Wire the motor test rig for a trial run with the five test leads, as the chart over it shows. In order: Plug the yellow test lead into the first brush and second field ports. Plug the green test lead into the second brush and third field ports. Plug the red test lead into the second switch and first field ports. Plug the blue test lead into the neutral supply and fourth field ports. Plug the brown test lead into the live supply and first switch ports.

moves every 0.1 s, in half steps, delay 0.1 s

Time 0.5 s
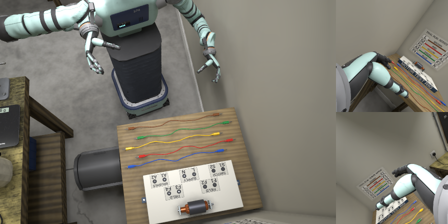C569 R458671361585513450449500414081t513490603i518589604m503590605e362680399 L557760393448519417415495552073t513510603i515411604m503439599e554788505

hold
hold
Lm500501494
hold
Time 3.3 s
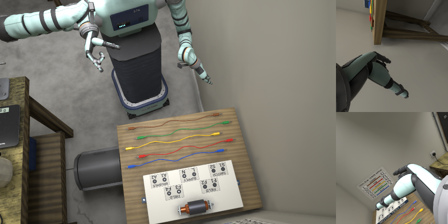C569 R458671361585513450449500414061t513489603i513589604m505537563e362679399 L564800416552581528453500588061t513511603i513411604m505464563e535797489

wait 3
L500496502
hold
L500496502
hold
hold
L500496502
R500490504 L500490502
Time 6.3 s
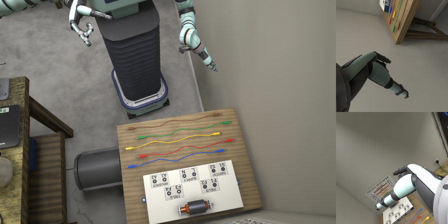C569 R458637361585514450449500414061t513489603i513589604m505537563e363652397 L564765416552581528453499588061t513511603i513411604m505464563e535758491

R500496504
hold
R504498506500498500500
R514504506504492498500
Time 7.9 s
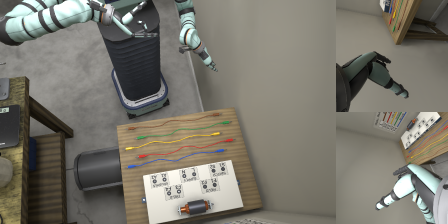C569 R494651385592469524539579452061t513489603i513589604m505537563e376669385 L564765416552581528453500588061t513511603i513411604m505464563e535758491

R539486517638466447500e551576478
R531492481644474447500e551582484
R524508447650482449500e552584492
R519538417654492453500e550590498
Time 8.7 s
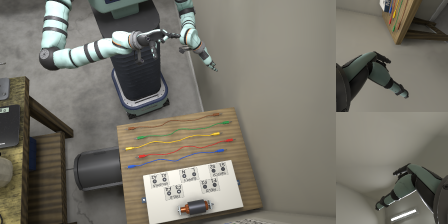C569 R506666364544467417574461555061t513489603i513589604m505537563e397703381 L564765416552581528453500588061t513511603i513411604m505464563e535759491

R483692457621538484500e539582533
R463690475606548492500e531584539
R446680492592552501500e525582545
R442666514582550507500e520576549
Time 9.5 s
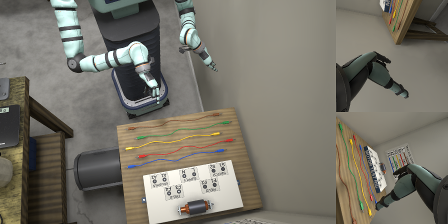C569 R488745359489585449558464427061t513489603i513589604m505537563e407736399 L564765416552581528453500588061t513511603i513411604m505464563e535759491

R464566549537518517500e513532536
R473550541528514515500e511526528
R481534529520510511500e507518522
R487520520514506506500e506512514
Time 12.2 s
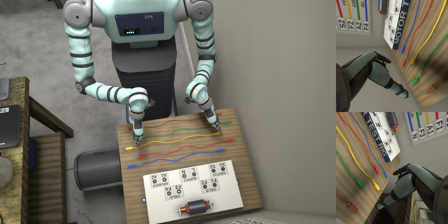C569 R470764320466594493519500402061t513489603i513589604m505537563e415746376 L565765336557581512480499598061t513511603i513411604m505464563e558759420

B518504486
hold
hold
hold
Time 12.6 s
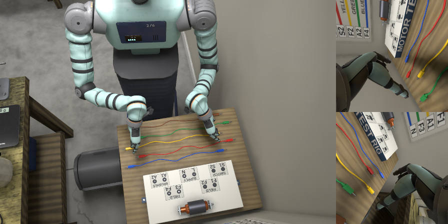C569 R468764314466594495516500401061t513489603i513589604m505537563e415746371 L563765327558581510484499599061t513511603i513411604m505464563e560759408

hold
hold
hold
hold
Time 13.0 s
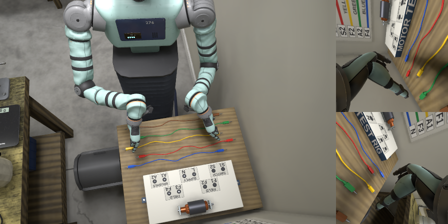C569 R468764314466594494516500401061t513489603i513589604m505537563e415745371 L563765328558581510484500599061t513511603i513411604m505464563e560759408

hold
hold
hold
R496504500500500504500t500504501i500497501 L502502502t500497501i500503501
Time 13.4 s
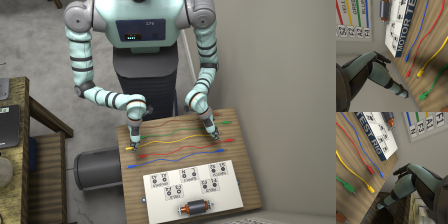C569 R468764315466594494516500401061t513489603i513589604m505537563e415745371 L563765328558581510484500599061t513511603i513411604m505464563e560759408

R494510496498500508500t500509501i500491501 L506508500t500491501i500509501
R492512496498500510500t500512501i500489501 L510512500t500489501i500511501
R492516496498500512500t500513500i500487500 L510514502t500488500i500513500
R492518498498500514500t500512500i500488500 L510516504t500489500i500512500
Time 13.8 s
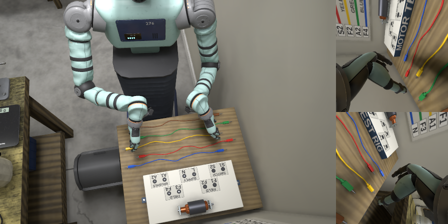C569 R466767313460592493516500401045t513500605i513578605m505537563e415745370 L565768327558581510484500599046t513501605i513422605m505464563e561759409

R492518498498500514500t500512500i500487500 L510518506t500488500i500513500
R492520498498500512500t500513500i500487500 L508520504t500487500i500512500
R492524498498500512500t500511500i500488500 L508520502t500489500i500512500
R494524498500500512500t500509500i500495500 L508520502t500491500i500505500
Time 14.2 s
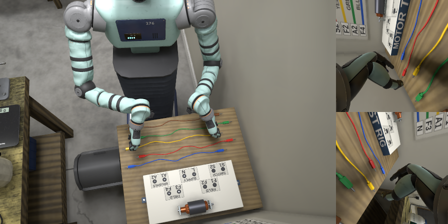C569 R464772312451587492516500401022t513515605i513562605m505536563e415745370 L567772328558581510484500599023t513486605i513437605m505464563e564758411

R494522498500500510500t500502500i500496500 L506520504t500496500i500502500
R496520500498500508500t500503500 L504520504t501492498i501511497m500500499
R496518502498500506500t500506498i500492498m500500499 L502516502498502500500t500499500i500502500
R498516502500500504500t500502500i500499500 L500512502t500495499i500504499
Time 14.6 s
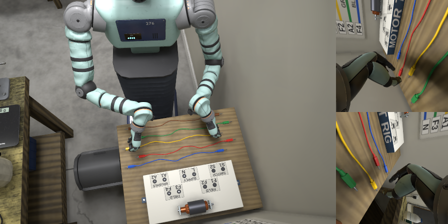C569 R463777312445583491516500401013t513521605i513557605m505536563e416745370 L568777328558581510484500599010t513478604i514447604m505464562e566758413

R498512500500500504500e502494494 L500510502500500500500t501485496i502512496m500500498
R500508500e500494492 L500508502t500498500i500501500m500500501
R498504502500500502500m500500501 L498504500t499505501i499494502
R498502502 L498502502
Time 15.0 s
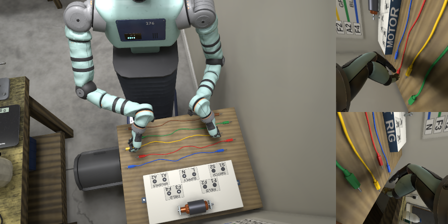C569 R463780311442581491516500401012t513522605i513556605m505536562e416744369 L569780328558581509484500599002t514471603i514451604m505464562e567758414

Li499495501
R500498502 L500498502
hold
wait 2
R500512502495498516500 L494512502503500484500e500498492
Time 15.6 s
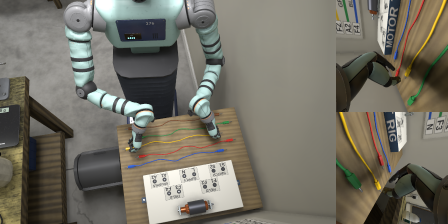C569 R463781311442581491516500401012t513522605i513556605m505536563e417744369 L569781328558581509484500599012t512478604i513444605m505464563e568758414

R500528502493498530500 L488526502505500470500e494498486
R500536502495498528500 L490534500503500470500
R502536502497498520500 L492538500503500478500
R500530502498498512500 L494530502502500488500
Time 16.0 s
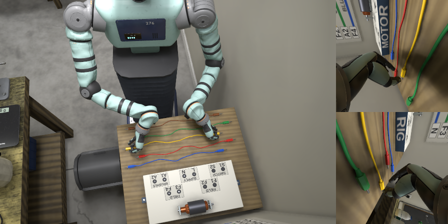C569 R463786311430570488517500401012t513522605i513556605m505536563e422744369 L568786328571570511484500599012t512478604i513444605m505464563e566757412

R498520502 L496518502
R498508502 L498508502
R498504502500500500500i500501500 L498500502500500500500
hold
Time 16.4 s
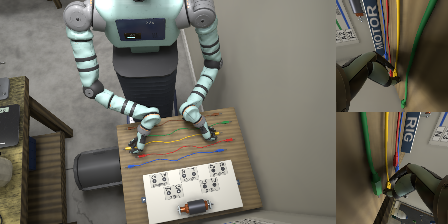C569 R463790311426566486518499402012t512522605i513556605m505536563e425744369 L567791328575566512484500599012t512478604i513443605m505464563e565758411

L500500500
Rt502503500i501498500 Lt501498500i500503500
Rt502506500i501496500 Lt501495500i501505500
hold
Rt502506500i501495500 Li501507500
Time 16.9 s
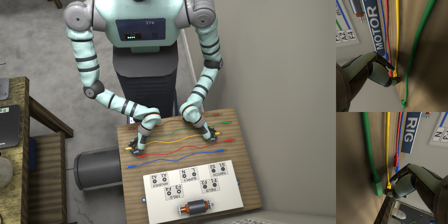C569 R463790311425565486518499402010t511523605i512556605m505536563e425744369 L567791328575565512484500599011t512477604i512444606m505464563e565758411

Rt502506500i501495500 Lt501496500
Rt501506500i501494500 Li501508499
Rt501506500i501493500 Lt500496500i501510499
Rt501507499i501492499 Lt500496500
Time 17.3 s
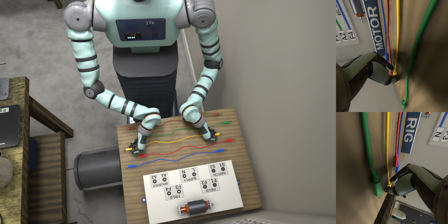C569 R463790311425565486518499402004t512529605i512554606m505536563e425744369 L567791328575565512484500599005t512473604i513447606m505464563e565758411

Rt501504498i501493498 Lt501500500i501507499
Rt502507497i502490496m500500498 Lt501496499i502509497m500500499
Rt502511496i503486495m500500497 Lt501492497i502513495m500500497
Ri503485495 Lt501489496i502515494
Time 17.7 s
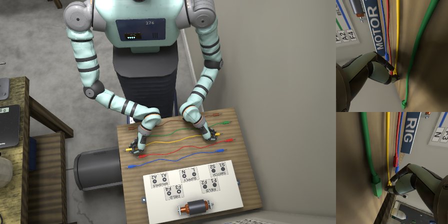C569 R463790311425565486518499402001t512531604i512554606m505537562e425744369 L567790328575565512484501599003t513472605i513449607m505464563e565758411

Rm500500497 Lm500500497
Lt501489497i502513496m500500497
Rm500500497
Lm500500497
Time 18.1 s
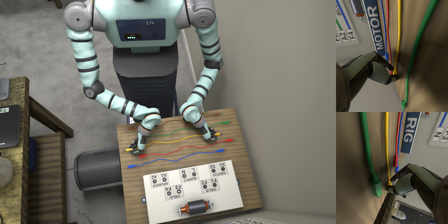C569 R463790311425565486518498402000t512532604i513553606m505537559e425744369 L567790328575565512484500599001t513471604i513451606m505463559e565758411

hold
R496502504502502498500t501511496i502484495m500500497 L500500502500498502500t501488496i503515495m500500497
R498488504504510496500t501512496i503483495 L500486502500490504500t501487495i503516494
R498472502502518492500i503483494 L498470500500482506500m500500498
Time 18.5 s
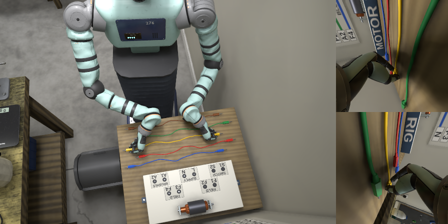C569 R463790311426565486517499402000t512533604i513553606m505537556e425744369 L567790328575566512484501599001t513471604i513451606m505463556e565758411

R502450496500524488500t501511496i502486495m500501498 L496450492496476512500t501488496i501513495m500499498
R506438494501526482500t501514495i502486495 L494436488493474518500t502487496i502514495
R508436492501524476500t501515494e516496497 L493434484491476522500t501486495i502514494e465498463
R512436490499520472500 L491436480489480526500e483492457
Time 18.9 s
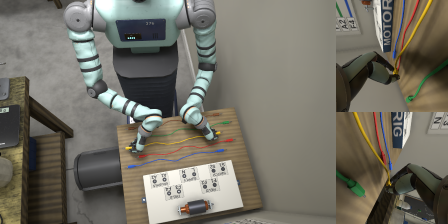C569 R464781310431572499500499400001t512531605i513551605m505538553e429745370 L566781326565573522468501595002t513471604i513452606m505462553e556759407

R514440488497514468500 L489440476487488530500t501488496i502512496e497488460
R516444489495508466500t501513496i502488496 L489444476485492532500t500492498i501508498e505486464
R516450489495504466500t500508498i501492498 L487448474485494532500t500493498i501507498e507486466
R516454487495502466500t500507498i501493498 L487454472485498532500m500500501e501488470
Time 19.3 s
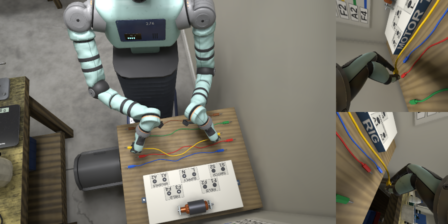C569 R468769308451587505489499401001t512531605i513551606m505538553e431744369 L564769321544587520457501590002t514471604i513451606m505462553e555757399

R519458483495502464500m500500501 L487458470485500532500e503488472
R523464481495502464500 L487462464483498531500e509484470
R525468477495502466500 L489468458483498531500e509482470
R527472473495502464500e485480477 L490472454483498531500t500492497e503484470
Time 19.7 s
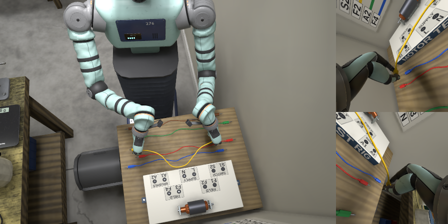C569 R474761304477597502487499401001t512530605i513551606m505538554e429742367 L560761313521597510455500590002t513472605i513451606m505462554e556754392

R529476469493502464500e473470467 L488474450483498531500t500491497i502509497e503484470
R531480467493502464500t500509497e467462461 L486478443483500531500t499492498i501508498
R535484461495502464500t500510496i501491497e469456459 L486484438483500531500t500491497i502509497
R537488457495502464500t501511496i502489497e483462467 L488488434481498531500t500489497i502511496m500500499
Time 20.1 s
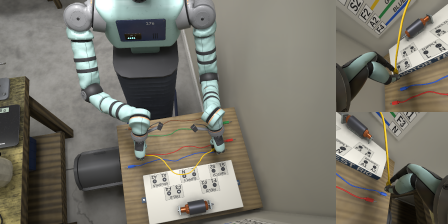C569 R481756296504600498485499401001t512531605i513551606m505538554e425736361 L557756301497600498454500589002t513472604i513451606m505462554e556750385

R540492453493502464500t501512496i502488496m500500499e499474480 L490492428481498531500t500488496i502512495
R544496451493502464500t501513495i502486495e503474482 L489496424481498531500t501487495i502513495
R546500451493502464500t501515495i502485495e505472480 L489500424481498531500t501485495i502514495
R542502449493504462500e512480486 L490502426481498531500
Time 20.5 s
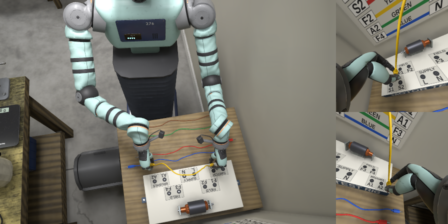C569 R492754286530595495484500401001t512531604i513551606m505538553e423729355 L553754284473595485453500588002t513471604i514452606m505462553e558745378

R538508453493502462500 L490506430481496531500t501486495
R531514461493502466500 L492512440481496531500
R519534479493502472500 L495534464485498526500
R506554494495500478500 L498554490487500518500
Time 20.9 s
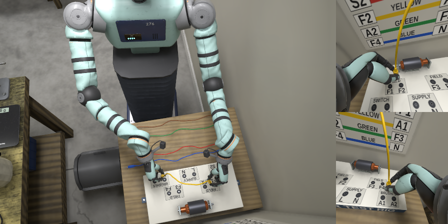C569 R502756275555583490482500402000t512531605i513551606m505538553e427726353 L551756267451583473451500587001t513471604i514451606m505462553e558739372

R498554502496500488500 L500552502492500510500
R498538504t500510496i502489496 L500538504t501488496i501513495
R498520504t500507498i501493498 L498520504t500493498i500509497
R498506502m500500501 L498506502t500494498i500507498
